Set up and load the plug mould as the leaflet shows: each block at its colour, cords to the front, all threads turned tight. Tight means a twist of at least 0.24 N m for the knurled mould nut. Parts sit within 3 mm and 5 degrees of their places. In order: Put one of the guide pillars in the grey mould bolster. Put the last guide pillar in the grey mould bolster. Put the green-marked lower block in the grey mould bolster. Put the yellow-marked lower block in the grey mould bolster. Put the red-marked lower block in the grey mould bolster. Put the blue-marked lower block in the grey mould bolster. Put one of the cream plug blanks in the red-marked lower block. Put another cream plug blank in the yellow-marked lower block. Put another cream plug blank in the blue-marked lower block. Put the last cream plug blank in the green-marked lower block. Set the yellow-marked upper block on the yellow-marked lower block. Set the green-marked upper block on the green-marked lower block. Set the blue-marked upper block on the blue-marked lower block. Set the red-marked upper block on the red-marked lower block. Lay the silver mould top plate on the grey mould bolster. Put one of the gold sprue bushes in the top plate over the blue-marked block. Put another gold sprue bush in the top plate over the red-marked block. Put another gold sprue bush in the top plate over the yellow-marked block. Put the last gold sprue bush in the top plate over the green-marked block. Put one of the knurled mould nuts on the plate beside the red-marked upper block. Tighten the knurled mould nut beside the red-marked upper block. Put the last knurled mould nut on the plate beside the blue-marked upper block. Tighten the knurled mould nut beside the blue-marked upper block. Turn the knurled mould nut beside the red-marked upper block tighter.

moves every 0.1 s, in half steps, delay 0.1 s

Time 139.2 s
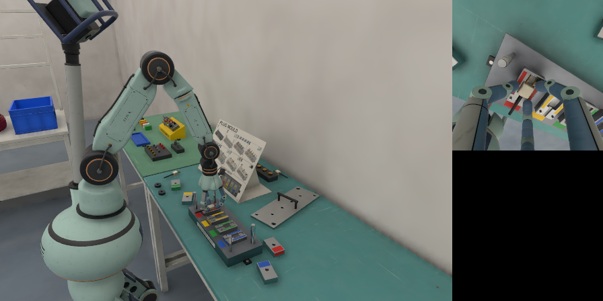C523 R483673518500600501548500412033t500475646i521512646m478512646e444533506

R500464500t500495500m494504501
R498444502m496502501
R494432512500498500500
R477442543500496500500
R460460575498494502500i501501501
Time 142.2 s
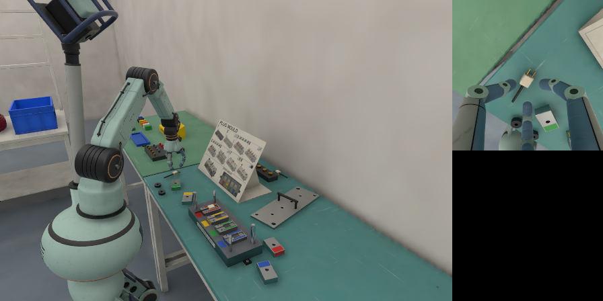C523 R429676619500600500570500428045t500470646i526516647m473515647e418552557

R500534502
R500542502
R502536500
R500524500
R500512500
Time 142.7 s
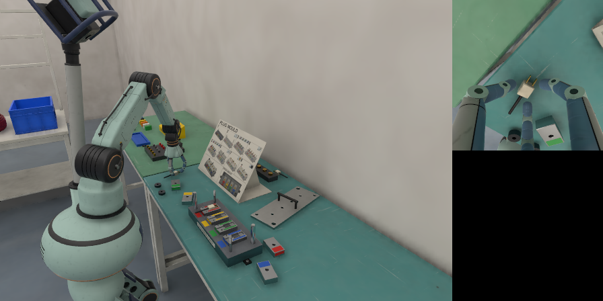C523 R430685619500600500570500428045t500470646i526516647m473515647e419558561

hold
hold
Rt500505501i494497500m505497500
Rt500511501i489493500m511494500
Rt500511500i490494500
Rt500504498i494496498m506497498
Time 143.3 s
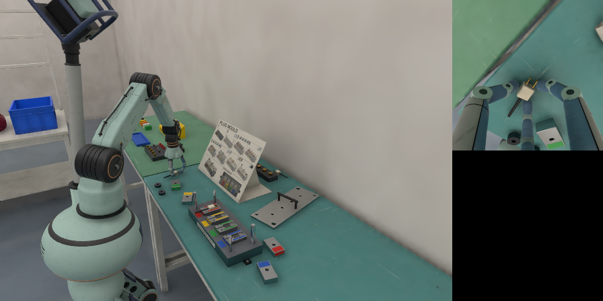C523 R430685620500600500570500428031t500477647i520512647m479512647e419559561

Rt500508496i489494494m511494494
Rt500513494i483490491m516491491
Rm516491492
hold
hold
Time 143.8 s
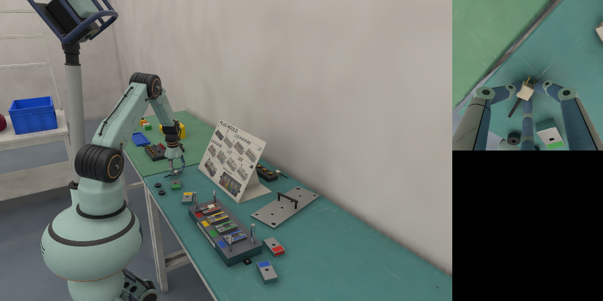C523 R430685620500600500570500428024t500480646i517510646m482510646e419559561

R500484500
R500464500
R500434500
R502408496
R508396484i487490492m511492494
